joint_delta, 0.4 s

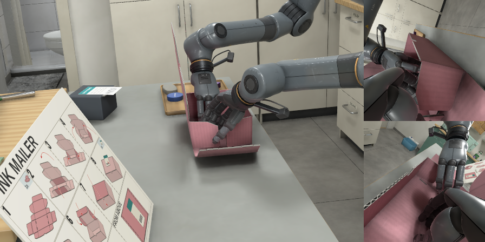R joints 17 23 -35 95 58 -73 -56, 473 -40 799, 2 0 -100, -4 100 0, 23, tips 17 27 124, 25 66 125, 6 66 125, -14 66 121. L joints 7 53 -52 116 35 -23 -43, 473 103 822, 58 -5 -81, -2 100 -8, 41, tips 16 -13 123, 26 -70 124, 6 -70 123, -15 -73 121. Torso joints 727. Base. Camera 555 1355 1321, 0 -94 -35, -100 3 -7

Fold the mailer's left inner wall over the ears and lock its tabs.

R498496501478511512478499t498501500i500500501m500500500r500500500 L672633393521960560348501t501495500i500494501m500494501r500497500 T499 B500500500
